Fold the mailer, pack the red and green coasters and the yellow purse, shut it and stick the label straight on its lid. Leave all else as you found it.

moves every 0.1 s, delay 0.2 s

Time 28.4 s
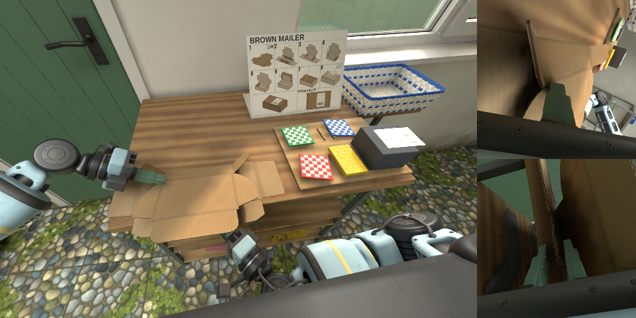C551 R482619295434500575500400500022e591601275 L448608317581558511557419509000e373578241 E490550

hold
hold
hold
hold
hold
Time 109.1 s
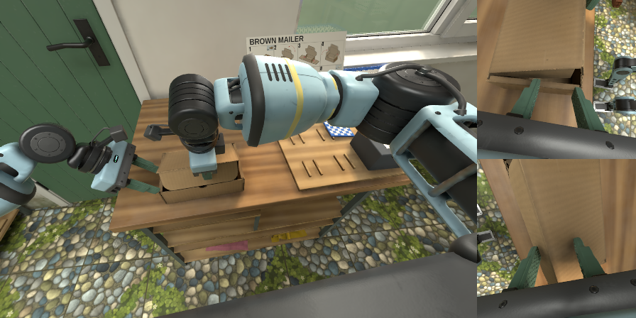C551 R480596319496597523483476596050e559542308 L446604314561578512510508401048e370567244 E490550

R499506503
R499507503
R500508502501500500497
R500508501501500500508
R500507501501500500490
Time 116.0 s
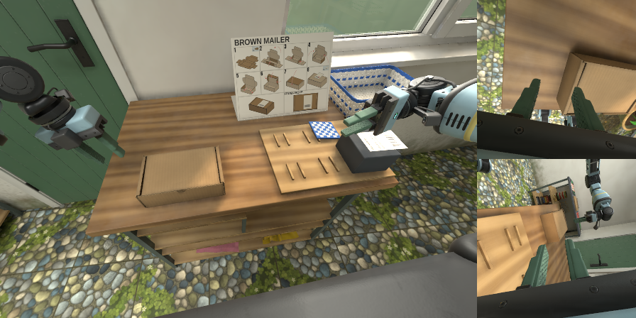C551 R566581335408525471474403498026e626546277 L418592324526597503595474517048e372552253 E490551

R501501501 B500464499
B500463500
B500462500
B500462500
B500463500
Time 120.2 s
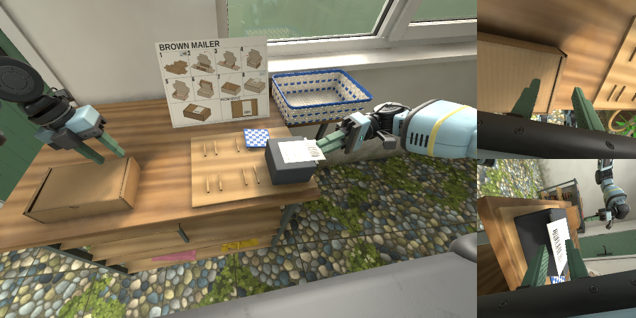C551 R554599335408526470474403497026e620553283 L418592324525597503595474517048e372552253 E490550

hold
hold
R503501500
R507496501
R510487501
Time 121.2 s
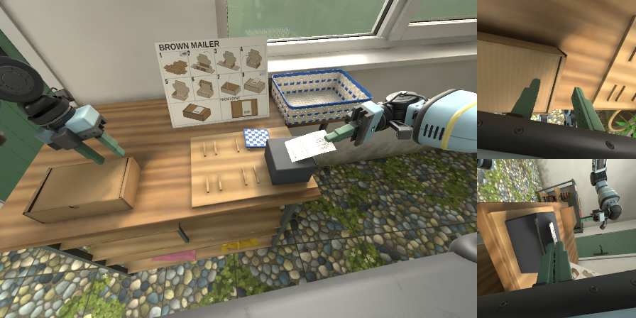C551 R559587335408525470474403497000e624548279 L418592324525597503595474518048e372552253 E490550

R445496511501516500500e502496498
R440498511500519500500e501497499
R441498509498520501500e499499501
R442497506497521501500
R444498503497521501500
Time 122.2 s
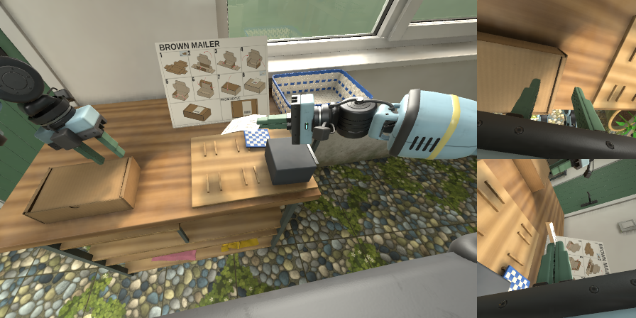C551 R506580341407524529481404519000e619546285 L418592324525597503595474518048e372552253 E490550

R465503486496519499500e469504522
R470504485497519498500
R475505483498520497500
R479504482499520497500
R483504481501520497500
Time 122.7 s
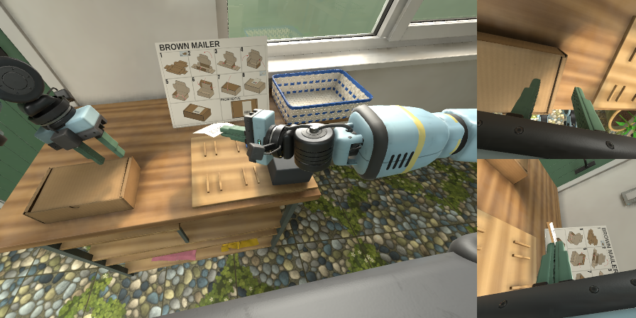C551 R487581333424528558488405530000e601548297 L418592324525597503595474517048e372552253 E490550

R487503480503520496500
R491502479505520496500e444513513
R495501479507521497500
R498499483506517498500
R500499492503509498500
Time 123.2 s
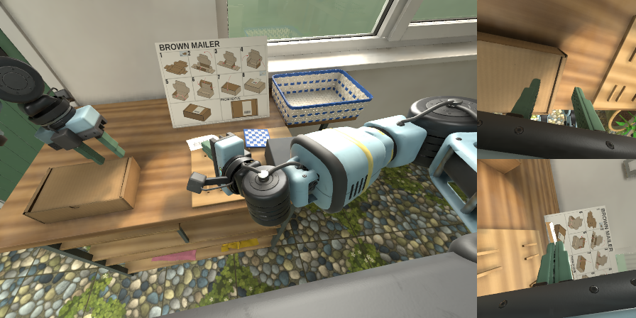C551 R479582322452528583494405529000e573556305 L418592324525597503595474518048e372552253 E490550

hold
hold
hold
hold
hold
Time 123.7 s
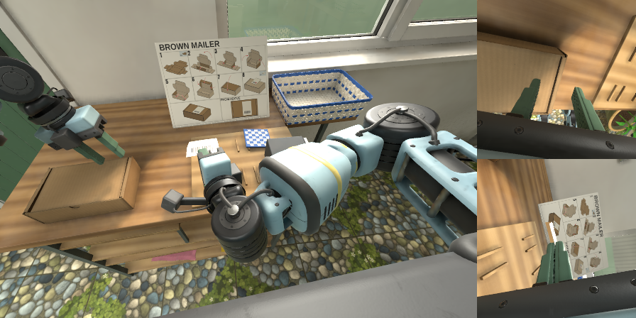C551 R479582318463526589495404526000e567558306 L418592324525597503595474517048e372552253 E490550

B500503500
B500508500
B500513500
B500518500
B500523500
B500527500
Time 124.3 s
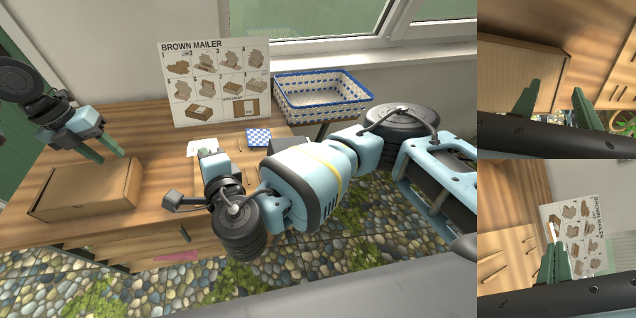C551 R479582319463526589495403526000e566558305 L418592324525597503595474518048e371552253 E490550

B500530500
B500533500
B500534500
B499536500
B499536500
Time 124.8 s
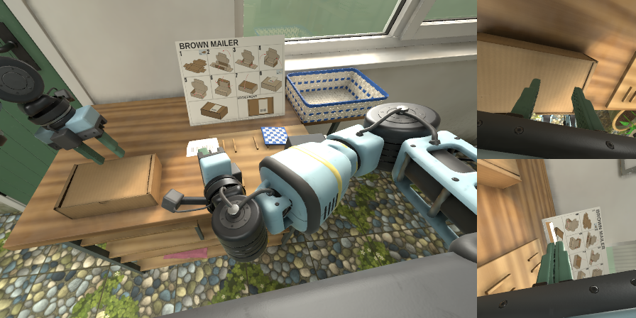C551 R479582319463526589495403526000e567558306 L418592324525597503595474518048e372552253 E490550

B500535500
B500534500
B500532500
B500529500
B500525500
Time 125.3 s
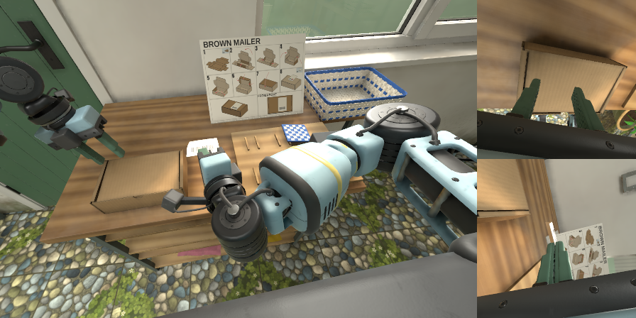C551 R479582319463526589495404526000e565558305 L418592324526597503595474518048e371552253 E490551

B500521500
B500517500
B500512500
B500506500
hold
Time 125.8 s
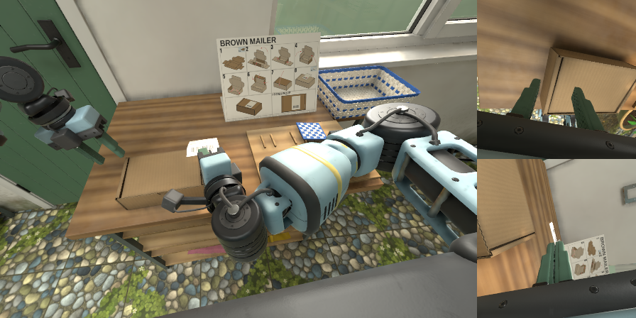C551 R479582319463526589495404526000e567558306 L418592324526597503595474517048e372552253 E490550

hold
hold
hold
hold
hold
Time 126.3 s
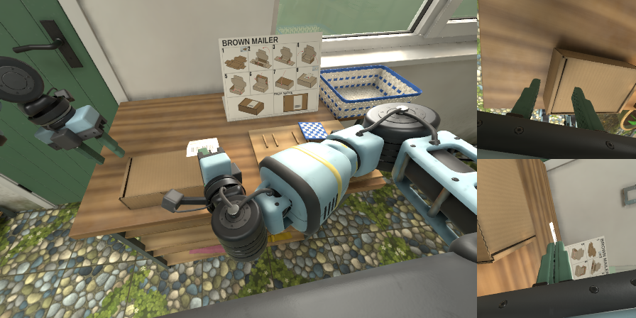C551 R479582319463526589495404526000e567558306 L418592324525597503595474518048e372552253 E490550

hold
R475505497 L500500500500500500482
R450510493e449511496 L503500501500500501500
R446515491e446513492 L518503507499500505500
R457519492500500501500e457513490 L537505513498500510500
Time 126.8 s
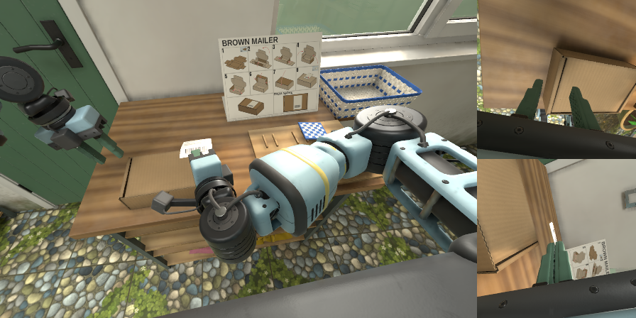C551 R465585317463526589495403526000e556560305 L419592325524597503595476518030e373552254 E490551

R477523495 L548505516499500513500
R493525496 L548505516499500513500
R500522496 L542505514499500511500
R500518495 L538506511499501508500
R500515495 L533507508499501505500
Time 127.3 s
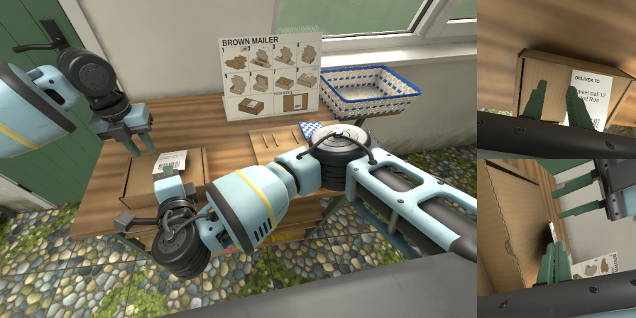C551 R457595314463525589496403525000e544567301 L441595332504600501598496518030e391550271 E490550

R501513495 L527508506500500502500e522500512
R501509497 L515511503e510501505
L504513501
L500513500
L500509501
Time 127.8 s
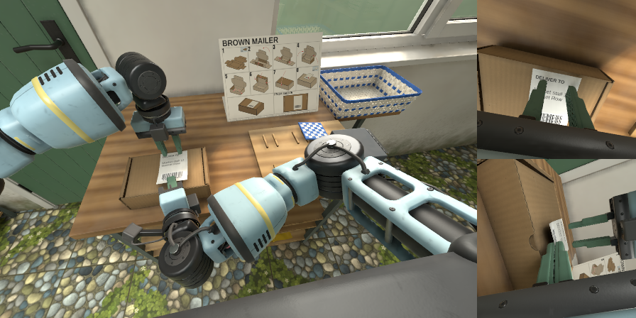C551 R457601313463525589496403525000e544571300 L452600334499600500598501518030e401551277 E490550

L500508500
L500507499
hold
hold
hold
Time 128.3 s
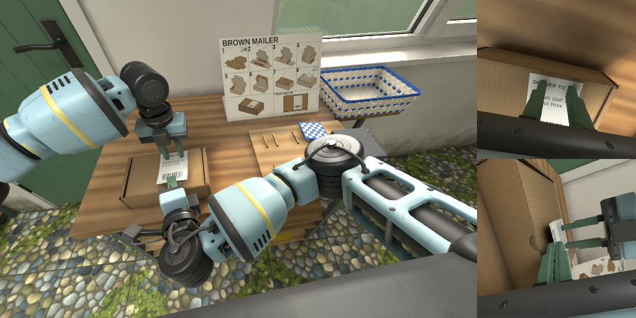C551 R457601313463525589495403525000e544571300 L452603335500600501598500518030e401553277 E490550

R500498500500500500510
R500497498 L499504500
R501498490
R502500482e492502497
R502501479
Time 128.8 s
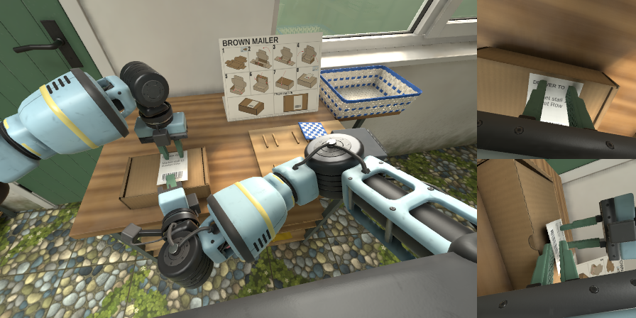C551 R457600310463525589495403525010e543571300 L452603335500600501598500517030e401553277 E490550

R501502479
R500511487
R500519496 L499504499
R499517503 L500504493
R499510507 L502504486
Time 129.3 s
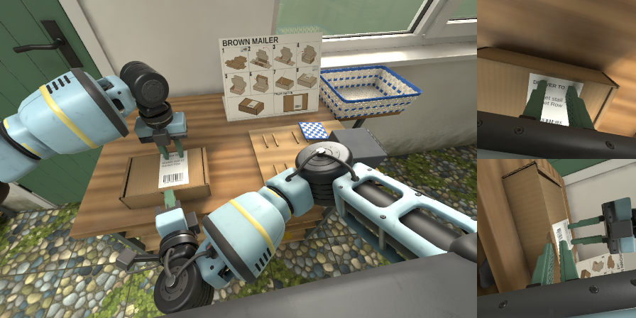C551 R458604302463525589495403525010e540575297 L452603335500600501598500517030e401553277 E490550

R499503505 L503505482
R500501503 L503505481
L503504480
L503504481
L503504482
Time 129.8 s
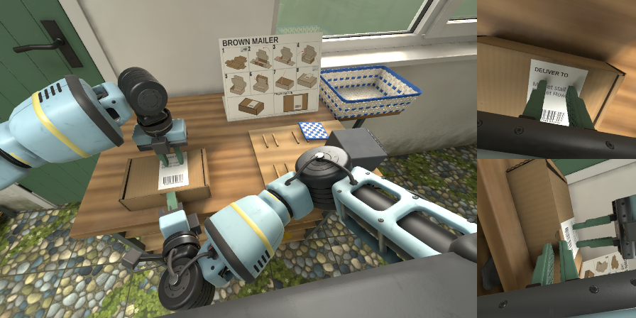C551 R457607304462525589496403525010e541576297 L454603326499600501598500517030e397554275 E490550

L503504482
L503504482
R499501502 L503504482
L503504481e494500496
L503504482
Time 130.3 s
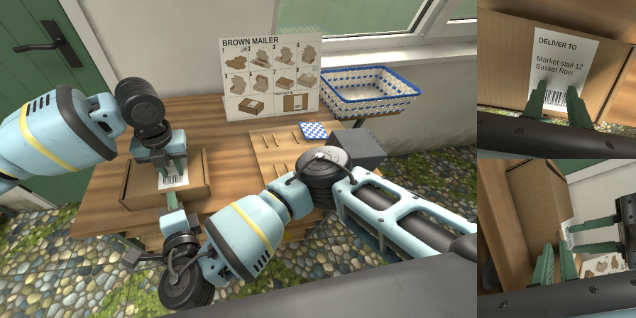C551 R457607304463525589495403525010e540576297 L455603318499600502599500517030e393556272 E490550

L502504488
hold
hold
hold
R500501495499500500530e497499499 L500496499498500499530
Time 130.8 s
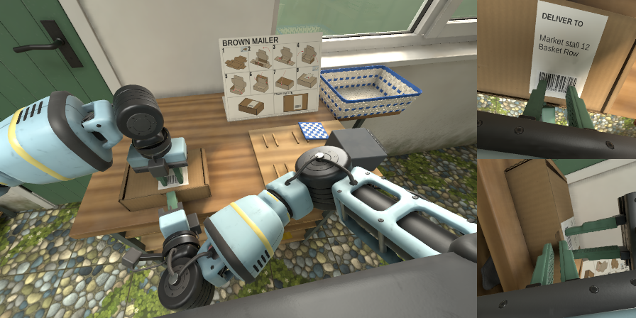C551 R457607304463525589496403525010e540576297 L456603314499600501598500517030e392555271 E490550

R501501488e495500498 L499487499
R498500479500496500500 L495478499
R495500473500492500500 L487476497
R493500471500490500500 L472479495
R493500472500490500500 L459481493
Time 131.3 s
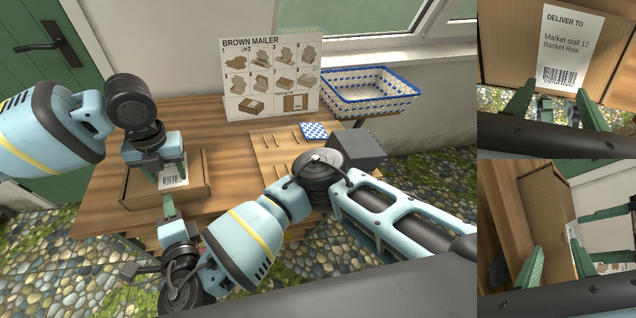C551 R456607296458525587494403525040e538577296 L453596312500600500599500517060e390552270 E490550

R495501483500494500500 L453484492
R498500494 L452484491
L452485491
L456486492e477490473
Re499497502 L473491495
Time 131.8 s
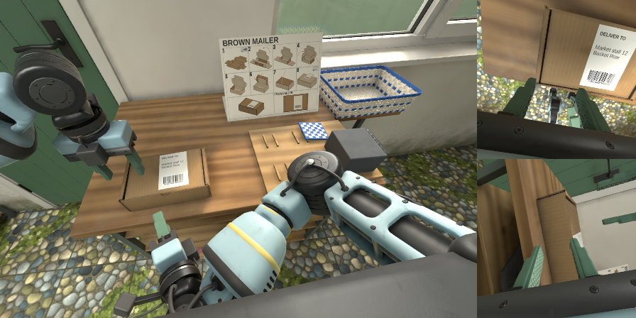C551 R454607288450525583492403525040e537577295 L428587308500600500598500517060e374548256 E490550

L491497498
hold
hold
hold
hold
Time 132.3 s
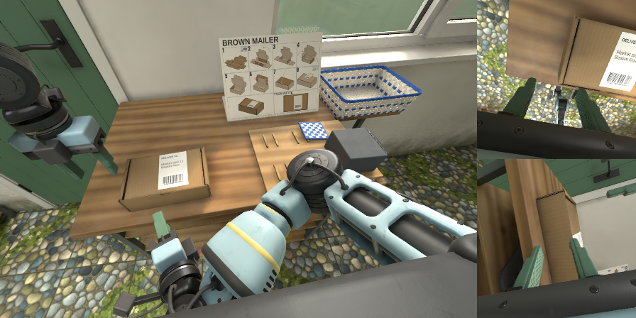C551 R454607288450525583492403525040e537576295 L421584307500600500598500517060e370546251 E490551

hold
hold
hold
hold
hold
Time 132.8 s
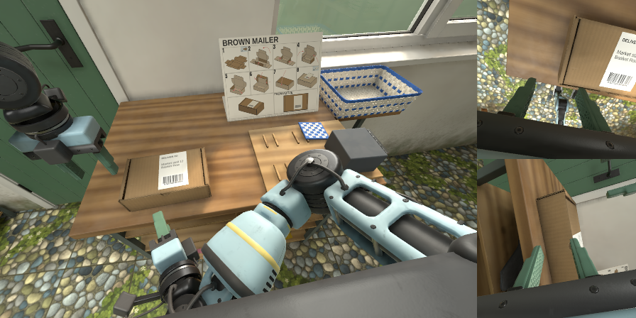C551 R454607288450525583492403525040e537576295 L421584307500600500598500517060e370546252 E490550

hold
hold
hold
hold
hold
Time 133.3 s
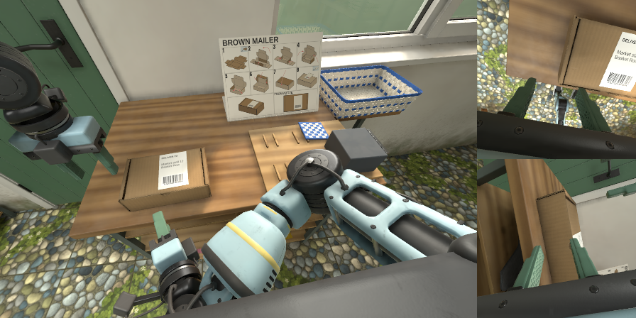C551 R454607288450525583492403525040e537576295 L421584307500600500598500517060e370546252 E490550

done
